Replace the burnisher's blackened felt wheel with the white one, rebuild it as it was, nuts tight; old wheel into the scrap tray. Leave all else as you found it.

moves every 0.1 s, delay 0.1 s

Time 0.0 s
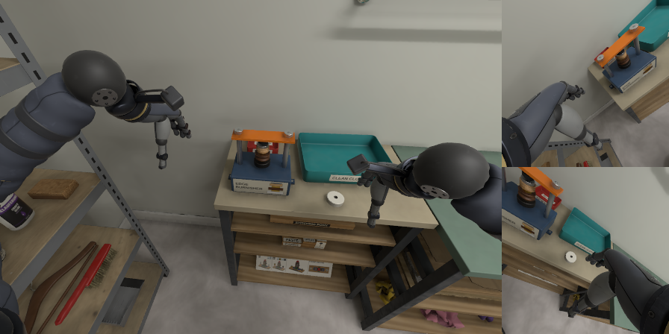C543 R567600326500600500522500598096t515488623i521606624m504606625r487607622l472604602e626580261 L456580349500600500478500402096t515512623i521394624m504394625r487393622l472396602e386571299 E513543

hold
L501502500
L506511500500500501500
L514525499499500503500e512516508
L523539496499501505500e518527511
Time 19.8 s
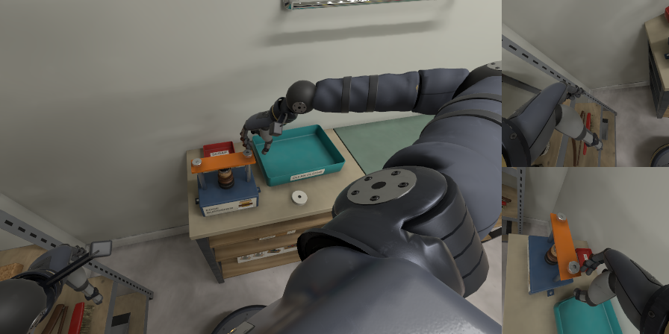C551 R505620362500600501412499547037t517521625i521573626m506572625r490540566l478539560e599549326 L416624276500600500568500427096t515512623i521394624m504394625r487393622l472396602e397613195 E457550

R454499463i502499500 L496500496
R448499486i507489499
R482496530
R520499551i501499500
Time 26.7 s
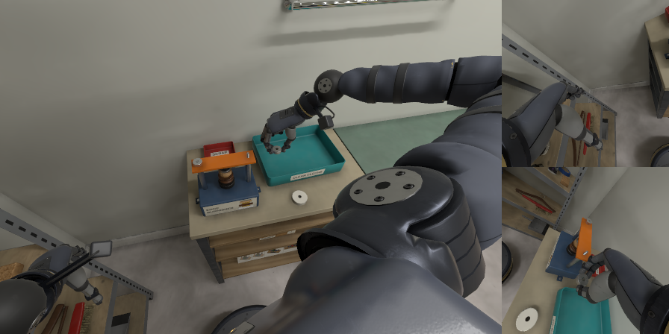C550 R526619363500600500400500507019t515529624i524564625m506563625r490543556l478542551e606540317 L416624277500600500568500427096t515512623i521394624m504394625r487393622l472396602e398613196 E457550

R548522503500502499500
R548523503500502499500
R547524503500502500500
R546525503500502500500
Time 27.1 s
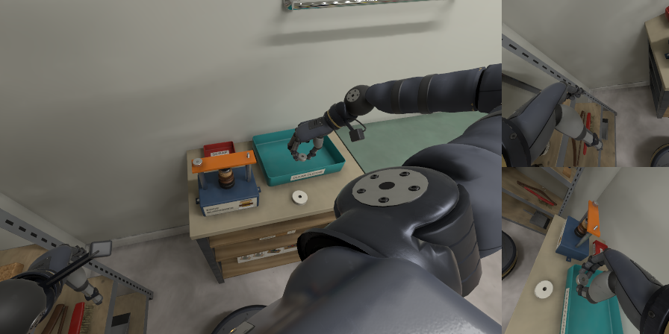C550 R547629364500600500401500510019t515529624i524564625m506563625r490543556l478542551e610539311 L416624277500600500568500427096t515512623i521394624m504394625r487393622l472396602e398613195 E457550

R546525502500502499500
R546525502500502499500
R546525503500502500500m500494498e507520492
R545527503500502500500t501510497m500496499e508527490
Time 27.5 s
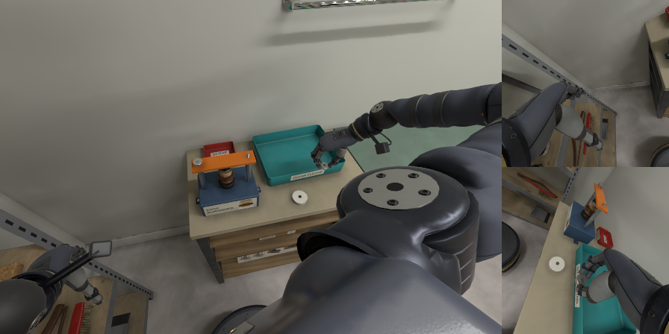C550 R565639365500600500401500513008t516536622i523559624m506559623r490543556l478542551e612542309 L416624277500600500568500427096t515512623i521394624m504394625r487393622l472396602e398613195 E457550

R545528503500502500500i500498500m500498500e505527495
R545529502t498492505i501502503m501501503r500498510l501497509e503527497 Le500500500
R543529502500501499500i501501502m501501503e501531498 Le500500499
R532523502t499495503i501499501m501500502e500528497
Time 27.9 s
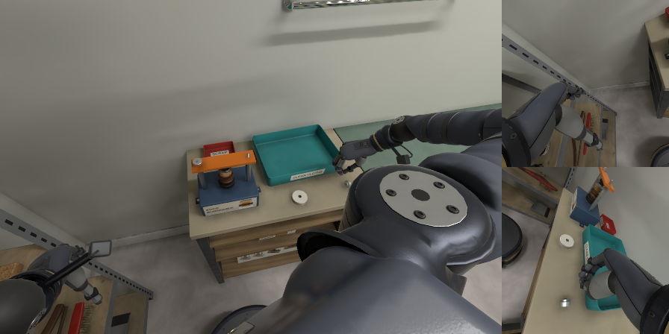C550 R587653367499600500401499516001t516541622i523556625m506557624r490541561l479540555e614558306 L416624277500600500568500427096t515512623i521394624m504394625r487393622l472396602e398613195 E457550

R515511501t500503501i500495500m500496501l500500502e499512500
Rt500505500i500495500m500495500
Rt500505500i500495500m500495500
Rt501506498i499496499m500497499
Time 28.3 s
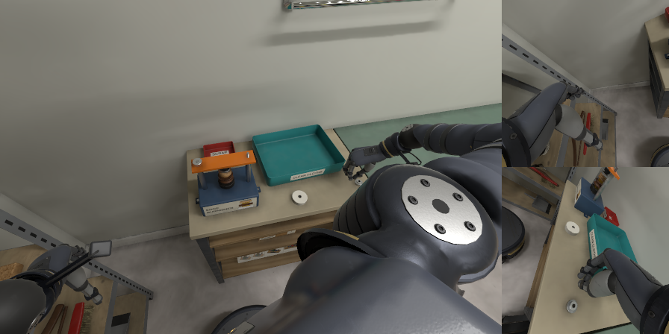C550 R593657367500600500401500517000t515541625i524553626m506553626r490541566l479539560e614561306 L416624277500600500568500427096t515512623i521394624m504394625r487393622l472396602e398613195 E457550

R500500500i499498499r500500499l500500499
Rt500496500i500506500m500506500
Rt500484500i502517501m500516500r500499500l501500500e501505498
R500500500t500479500i502519500m500520500r500500501l500500501
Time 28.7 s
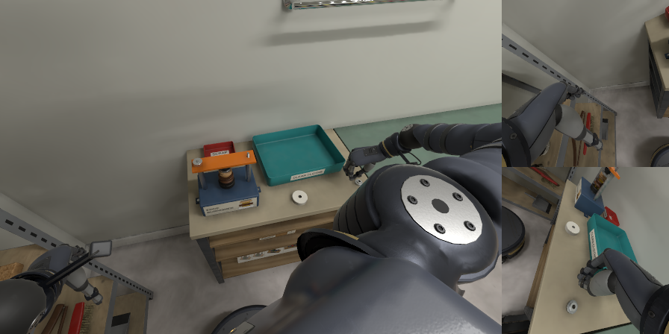C550 R593658367500600500401500517000t515541624i523554625m507555625r490541565l478539559e614561305 L416624277500600500568500427096t515512623i521394624m504394625r487393622l472396602e398613195 E457550

Ri500516500r500500501
hold
Rt500496500
hold
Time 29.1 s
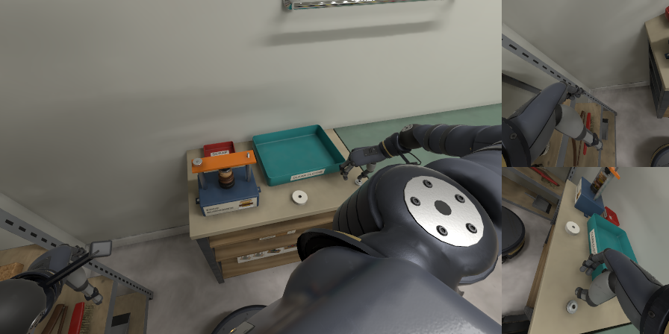C550 R594658367500600500401500517035t515522624i524572626m507572625r490540566l478539560e614562305 L416624277500600500568500427096t515512623i521394624m504394625r487393622l472396602e398613196 E457550

hold
hold
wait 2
R500497500
R500492500
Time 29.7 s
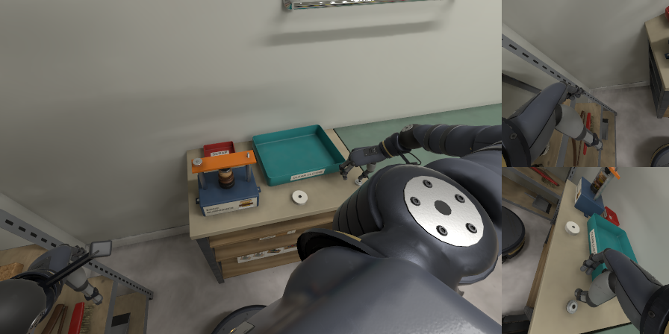C550 R594657367500600500401500517037t515520624i524573626m507573625r490540566l478539560e614562305 L416624277500600500568500427096t515512623i521394624m504394625r487393622l472396602e398613195 E457550

R500488500
R500488499
R500492499
R500496500
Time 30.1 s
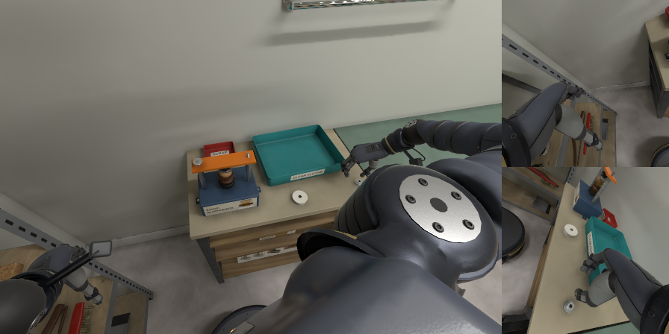C550 R594653367500600500401500517037t515520624i524573626m507573625r490540566l478539560e615560303 L416624277500600500568500427096t515512623i521394624m504394625r487393622l472396602e398613196 E457550

hold
hold
hold
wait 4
R505503502500501500500
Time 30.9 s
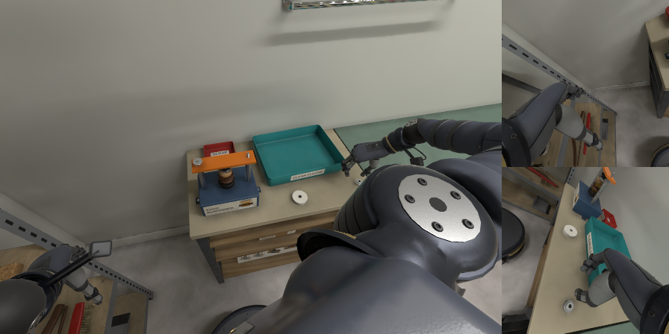C550 R594652367500600500401500517037t515520624i524573626m507573625r490540566l478539560e615560303 L416624277500600500568500427096t515512623i521394624m504394625r487393622l472396602e398613196 E457550

R512506504500502500500e499510500
R520511506500505500500e498517501
R525517507500507500500e496523500
R522521505500507500500e495526500
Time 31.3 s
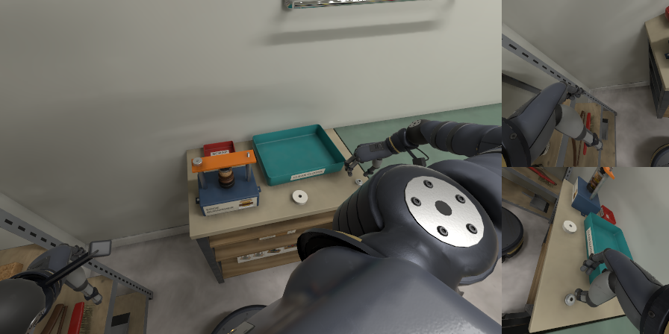C550 R599655369500600500402500521037t515520624i524573626m507573625r490540566l478539560e615564303 L416624277500600500568500427096t515512623i521394624m504394625r487393622l472396602e398613196 E457550

R515522503500506500500e495526500
R508516502501504500500e496525496
R502511501500502500500e496522494
R500506500e497514496
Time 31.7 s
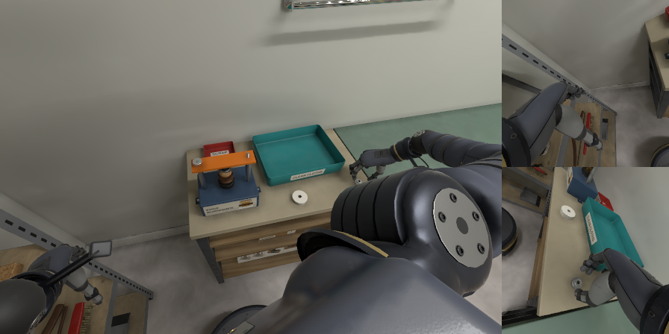C551 R606664371499600500404499529037t515520624i524573626m507573625r490540566l478539560e612578302 L416624277500600500568500427096t515512623i521394624m504394625r487393622l472396602e398613195 E457550

hold
L500499500
hold
hold
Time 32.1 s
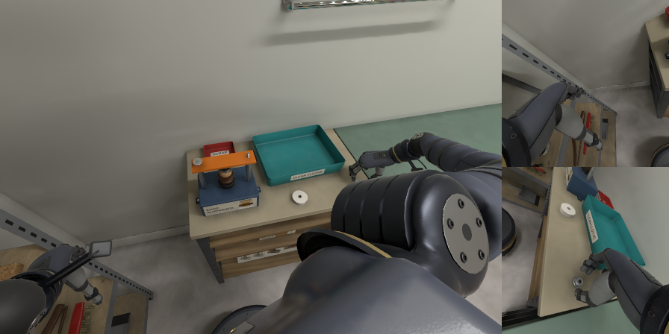C550 R606665371500600500405500530037t515520624i524573626m507573625r490540566l478539560e612579302 L416624277500600500568500427096t515512623i521394624m504394625r487393622l472396602e398613196 E457550

hold
R501505500e497509498
R501511500e494519497
R500511499e494518498
R500508499e496511499
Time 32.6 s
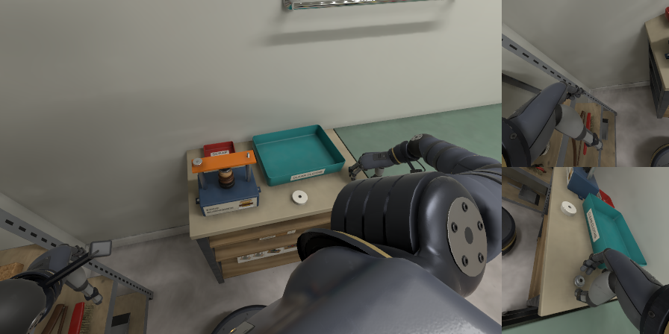C550 R606667371500600500404500530037t515520624i524573626m507573625r490540566l478539560e611583302 L416624277500600500568500427096t515512623i521394624m504394625r487393622l472396602e398613196 E457550

R501504500e497506500
Re499502500
R500500500
hold
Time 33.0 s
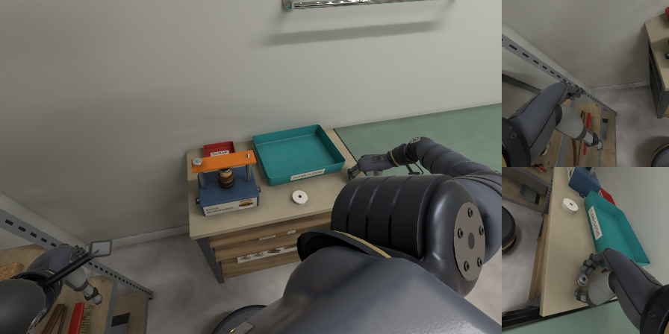C550 R606670371500600500405500530037t515520624i524573626m507573625r490540566l478539560e609586301 L416624277500600500568500427096t515512623i521394624m504394625r487393622l472396602e398613196 E457550

Rt500505500i500495500m500496500
Ri500494500m500495500
Rt500505500i500494500m500495500
Rt500504500i500494500m500495500
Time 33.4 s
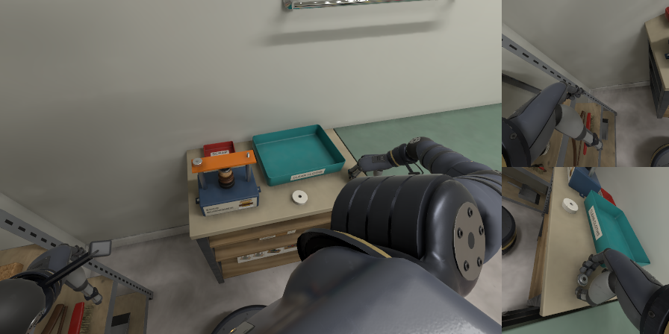C550 R606670371500600500405500530029t515524624i524568626m507569625r490540566l478539560e609586301 L416624277500600500568500427096t515512623i521394624m504394625r487393622l472396602e398613196 E457550

Rt500504500i500494500m500495500
Ri500494500m500495500
Rt500499500i500498499m500498500
Rt500506499i499496499m500498499r500500499l501500499
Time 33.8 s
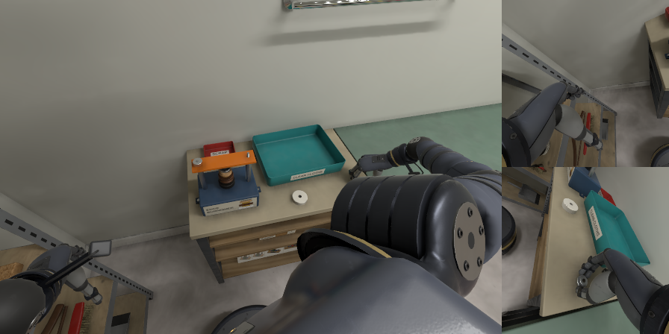C550 R606670371500600500405500530022t515526625i524563626m507564626r490540566l478539560e609586301 L416624277500600500568500427096t515512623i521394624m504394625r487393622l472396602e398613196 E457550

Rt501513497i499494498m499495498r500500497l501500497
Rt502519495i498492498m499493497
R499499500t502517495r500500497
R499492500t501517495i498491497m500491496r500500497l501500497e502499495
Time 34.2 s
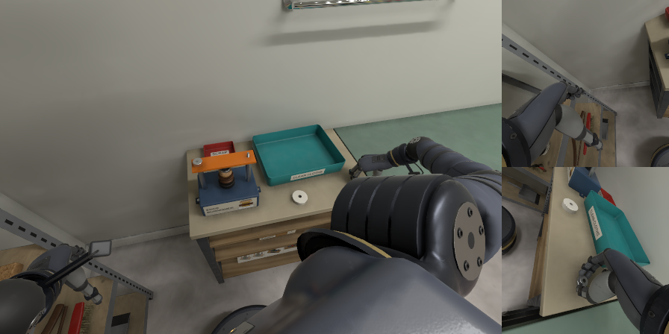C550 R606670371500600500405500530018t515529624i524562625m506564625r490540563l479539557e609586301 L416624277500600500568500427096t515512623i521394624m504394625r487393622l472396602e398613196 E457550

R499488500t500511497i499493498m500493497e503500492
R500495500t500504499m500495498r500500497e500504495
R500503500r500500497l500500498e497507499
R500508500t500502500i500498500m500498501l500500498e495510501
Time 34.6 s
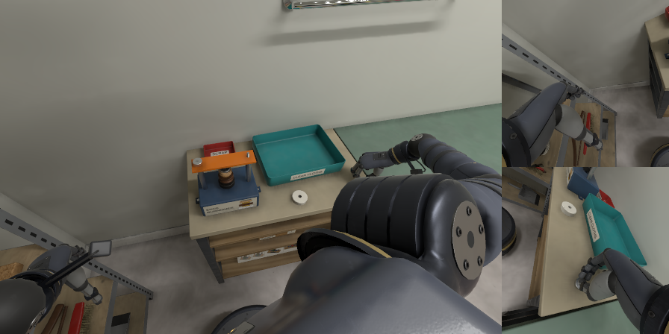C550 R606667371500600500405500530000t516541621i522554623m506557622r490540560l479539554e610587299 L416624277500600500568500427096t515512623i521394624m504394625r487393622l472396602e398613196 E457550

R499509500t499493504i501503502m501502503r500500506l500500505e494510500
R499508500t498495504i501501502m501500503l500500506
Rt499497503i501499501m500499502
R502510500t499500502i501496501m500497501
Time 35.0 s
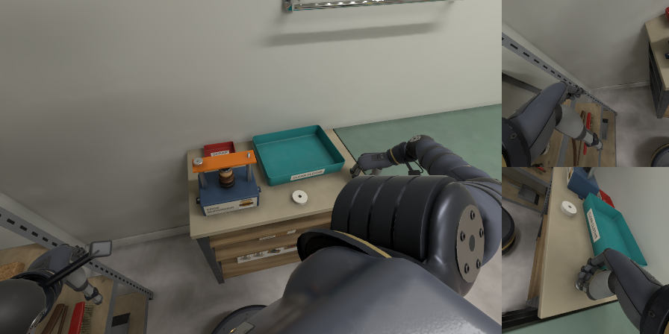C550 R606667372500600500405500530001t516539623i523555625m506557625r490540565l479539559e609589301 L416624277500600500568500427096t515512623i521394624m504394625r487393622l472396602e399613197 E457550

Rt499501501i500495500m500495500
Rt498492501i500505500m500505500
Rt498481501i500517500m500515499
Rt498473500i501522500m500522498
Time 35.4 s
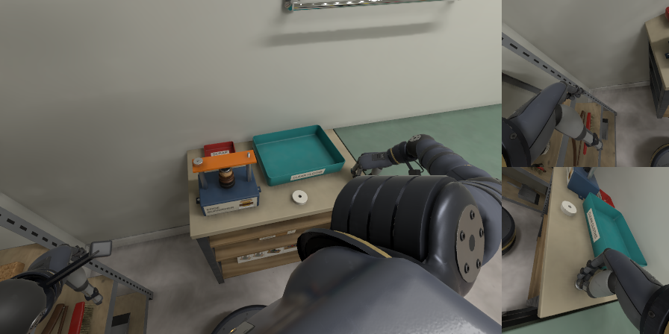C550 R606667372500600500404500530001t517540623i524554626m506557626r490540566l479539559e609589301 L416624277500600500568500427096t515512623i521394624m504394625r487393622l472396602e399613197 E457550

Rt497471501i500516500m500514500e496508498
R503510498t497470501m500505500
Rt496471502
R506509497t496471502
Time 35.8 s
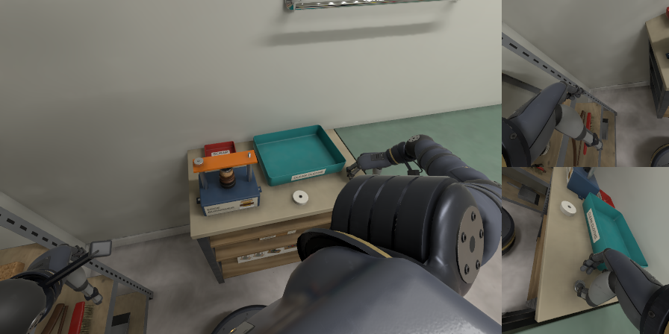C550 R606667372500600500404500530035t516524621i524573626m506574625r490540566l479539559e609590300 L416624277500600500568500427096t515512623i521394624m504394625r487393622l472396602e399613196 E457550

Rt497476502m500499500
R501501502t500505501
R498492500t502516501e500502496
R497487499t502517501e501502494
